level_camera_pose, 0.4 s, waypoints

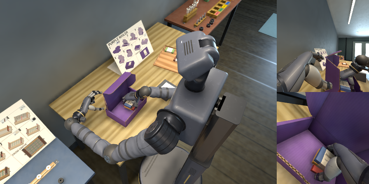R -63 1142 793, -1 100 0, -91 -1 42, 76, tips 15 2 124, 21 93 126, 4 94 125, -12 94 122, -27 92 108. L -236 968 706, 75 46 48, 14 60 -78, 83, tips 15 2 125, 24 -97 125, 6 -96 125, -10 -40 66, -21 -39 60. Base. Camera 1161, 0 78 63, 100 0 0
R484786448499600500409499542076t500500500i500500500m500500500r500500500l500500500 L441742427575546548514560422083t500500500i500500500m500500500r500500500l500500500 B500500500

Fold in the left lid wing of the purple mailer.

R485786448500600500409500542061t501532498i499484501m500492500r500494500 L441742427575545548514560421084i500501500m500499500r500499500
